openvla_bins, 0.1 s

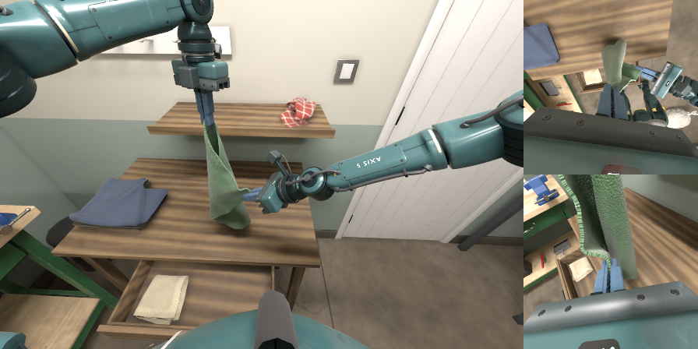R -37 60 547, -74 19 64, 44 -57 69, 3. L -129 -131 461, -3 81 59, 89 29 -35, 3. Base. Head 3 40. Camera 1435, 0 -77 -64

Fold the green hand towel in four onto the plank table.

131 126 129 127 129 122 0 126 129 130 124 118 119 0 128 128 128 128 128
